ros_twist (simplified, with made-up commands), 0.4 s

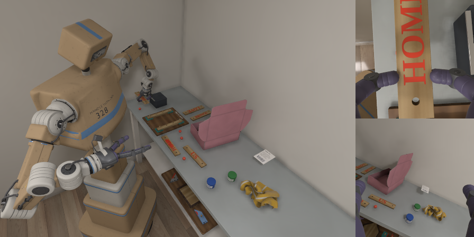R 370 -260 486, 51 86 -7, 83 -46 33, 126, tips 0 -74 146, 0 74 147. L 29 564 102, -30 28 -91, 69 73 0, 36, tips 0 26 130, 0 -26 129. Base. Camera 655 -760 1030, -20 77 -61, 96 27 3

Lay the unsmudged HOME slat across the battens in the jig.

right_twist: {linear: {x: 0.000, y: 0.000, z: 0.000}, angular: {x: 0.00, y: 0.00, z: 0.00}}
right_gripper: {position: 0.126}
right_thumb: {thumb_x: 0.000, thumb_y: 0.000, thumb_z: 0.000}
right_index: {index_x: 0.000, index_y: 0.000, index_z: 0.000}
left_twist: {linear: {x: 0.060, y: -0.051, z: 0.014}, angular: {x: 0.00, y: 0.00, z: 0.80}}
left_gripper: {position: 0.021}
left_thumb: {thumb_x: 0.000, thumb_y: 0.000, thumb_z: 0.000}
left_index: {index_x: 0.000, index_y: 0.000, index_z: 0.000}
cmd_vel: {linear: {x: 0.000, y: 0.000}, angular: {z: 0.000}}
